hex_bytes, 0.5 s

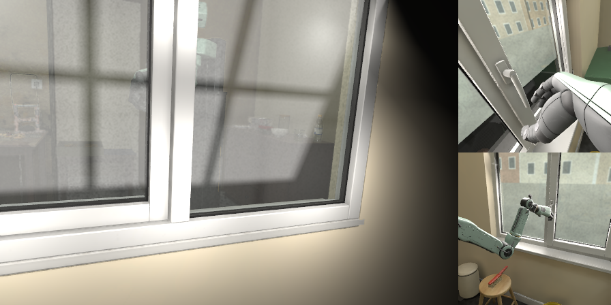R -203 16 953, 55 61 -57, -71 -2 -70, 56, tips 20 18 149, 27 93 150, 5 93 150, -16 93 145. Camera 1102, 1 17 99, 100 -6 0

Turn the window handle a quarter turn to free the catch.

943A0C99A89E96C7E0ABB8008358017FF7DC8008007D58018007ED801
